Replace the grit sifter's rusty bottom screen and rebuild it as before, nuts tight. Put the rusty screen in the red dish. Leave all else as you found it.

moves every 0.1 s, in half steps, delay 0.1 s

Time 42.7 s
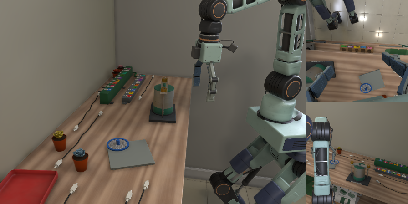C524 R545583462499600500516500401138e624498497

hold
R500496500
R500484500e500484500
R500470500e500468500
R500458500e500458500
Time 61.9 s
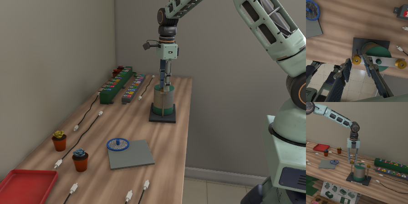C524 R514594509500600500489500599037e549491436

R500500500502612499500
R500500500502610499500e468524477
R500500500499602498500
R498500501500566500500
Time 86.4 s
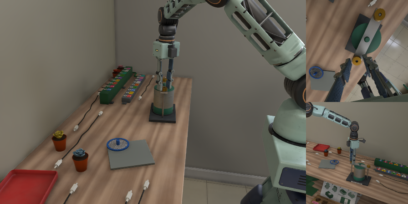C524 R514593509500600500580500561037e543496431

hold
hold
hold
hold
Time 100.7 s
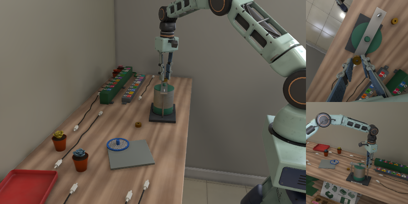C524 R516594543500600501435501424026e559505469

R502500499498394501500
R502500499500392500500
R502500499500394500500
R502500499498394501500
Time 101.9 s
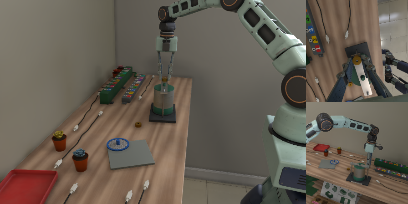C524 R516594543501600500599499512026e570505477

R499498498498438501500
R499498498498478501500
hold
hold
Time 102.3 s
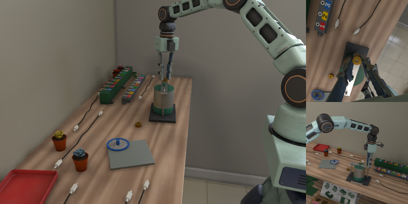C524 R516594543500600500588499548026e572505478

R499498498498502501511
hold
R500500500500500500500
hold
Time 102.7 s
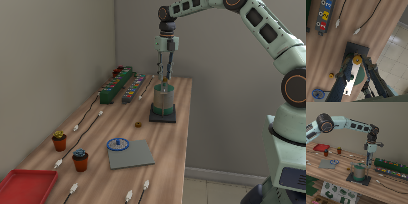C524 R515594543500600500588500548037e572506478

R501502502500508500500
R501500502500546500500
R500500500500588500500
R499500498500606500500
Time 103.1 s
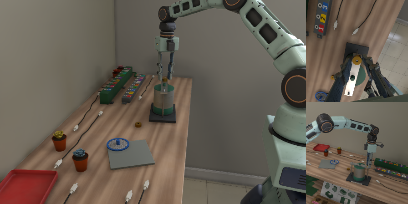C524 R516594544500600500597500526037e570505477

R500500500500610500500
R500500500499612498500
R500500500499612498500
R500500500500610500500
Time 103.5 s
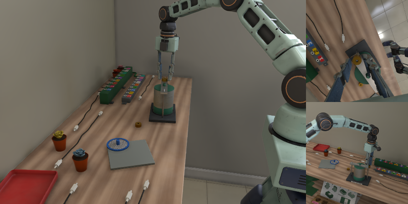C524 R516594543500600500584500445037e567505474

R500500500500610500500
R500500500499610498500
R498500501499612498500
R500500500500610497500
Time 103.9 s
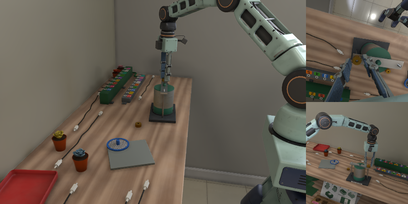C524 R516594544500600500516500401037e563505472

R502500499499612498500
R500500500500610500500
R501500502500612500500
R500500500499612498500
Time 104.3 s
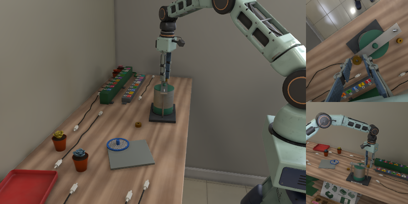C524 R516594544500600500437500422037e559505469

R500502500499610498500
R500502500500610500500e476506484
R500500500500610500500
R500498500499612498500
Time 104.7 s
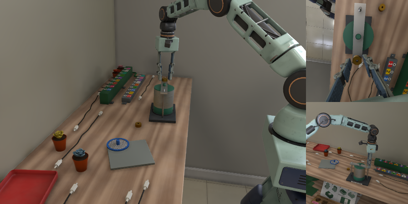C524 R516594543499600500400499495037e555507466

R500500500499610498500
R500502500500612497500
R500500500502612499500
R501500502500610500500
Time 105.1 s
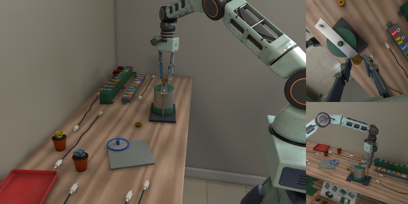C524 R516594543500600500429500570037e551508464

R500500500500612500500
R500500500499610498500
R499500498499610498500
R501500502500610500500
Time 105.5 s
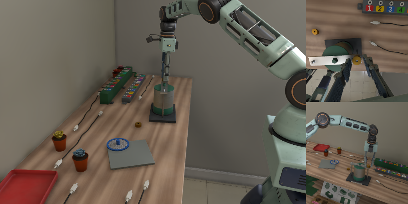C524 R516594543500600500504500600037e547511463

R500500500500612500500
R500500500500610500500
R500500500500606500500
R500500500499564498500
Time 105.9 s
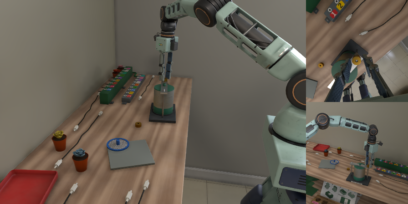C524 R516594543499600500577500564037e544513461

R501500502499524498500
hold
R500500500500500500481
hold
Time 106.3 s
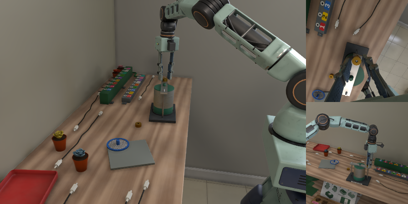C524 R516594544500600500588500547037e544514461

hold
hold
hold
hold
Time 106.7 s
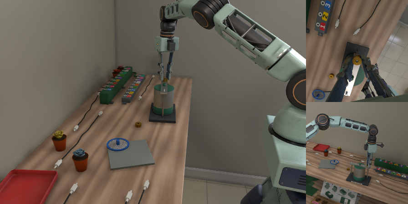C524 R516594543500600500588500547026e544514461

R501500502500492500500
R501500502501452502500
R501500502501410502500e506492501
R501500502501392502500
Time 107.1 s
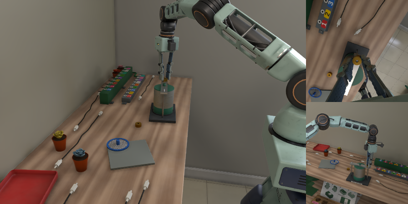C524 R516594543500600500573500568026e545513461

R501500502500392500500
R501500502501390502500
R503500500501388502500
R501500502501388502500
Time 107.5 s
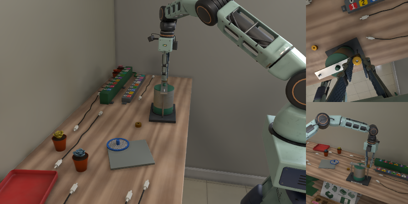C524 R516594543500600500500500600026e548510463

R501500502500390500500
R501500502501390502500
R501500502501388502500
R501500502501388502500
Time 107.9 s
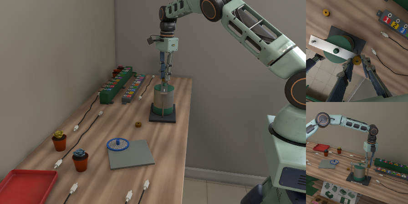C524 R516594543500600500426500567026e552508465

R501500502501386502500
R501500502501388502500
R501500502501390502500
R501500502501390502500
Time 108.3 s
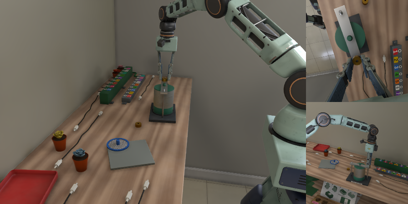C524 R516594543500600500401500490026e556506467

R501500502500388503500
R501500502498388501500
R500500500498388501500
R500500500500390500500
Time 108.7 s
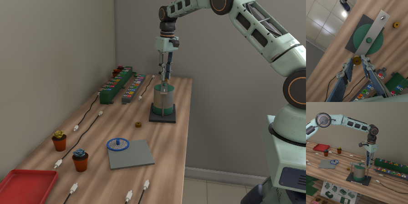C524 R516594543500600500442500419026e560505470

R500500500500390503500
R500500500500390503490
R500500500500388500500
R500500500500390500500
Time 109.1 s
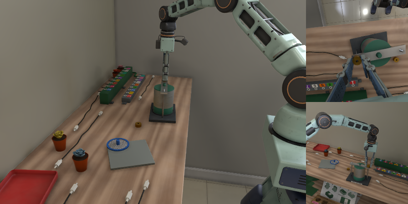C524 R516594543500600500521500402026e564504473

R500500500500388500500
R500498500500388503500e512500508
R500498500500390503500
R499498498501390502500
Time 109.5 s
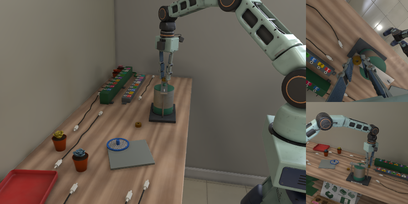C524 R516594544500600500587500450026e567505475

R499498498501388502500
R499498498501388502500
R502498499500394503500
R502498499498438501500
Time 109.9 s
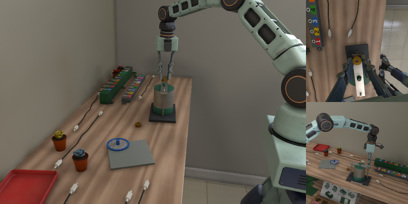C524 R516594544500600501595499531026e571505477

R502498499498478501500
hold
hold
R502498499500502500511
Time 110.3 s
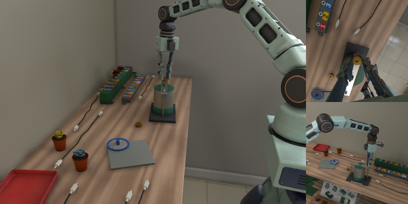C524 R516594544500600500587500548026e571505478

hold
R500500500
R498502501498500501500
R500502500498508501500
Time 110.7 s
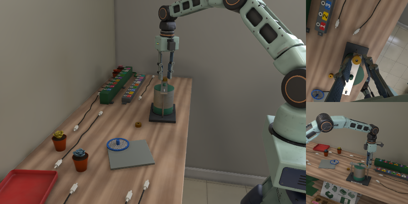C524 R516593544500600501588500548037e571505478

R500500500500546500500
R500500500500588500500
R497500500500606500500
R500500500499612498500
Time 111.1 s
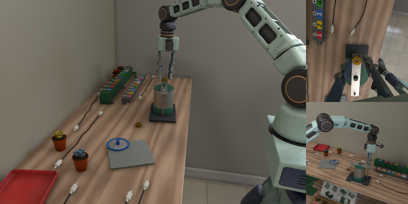C524 R516594544500600500600500506037e569505476

R500500500499612498500
R500500500499612498500
R500500500500612497500
R500500500502610499500
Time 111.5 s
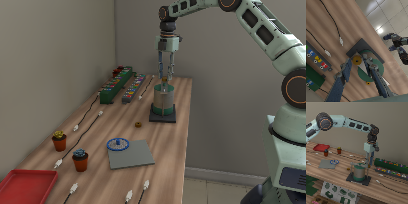C524 R516593544500600500570500429037e565505473

R500500500500610500500
R503500500500612500500
R500500500499610498500
R500500500499610498500
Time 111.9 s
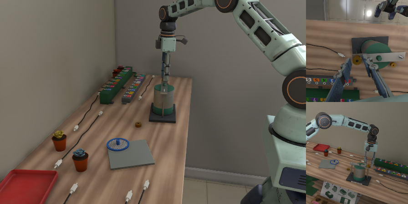C524 R516594544500600500495500400037e562505471

R500500500499610498500
R500500500500610500500
R500500500500612500500
R500500500499612498500
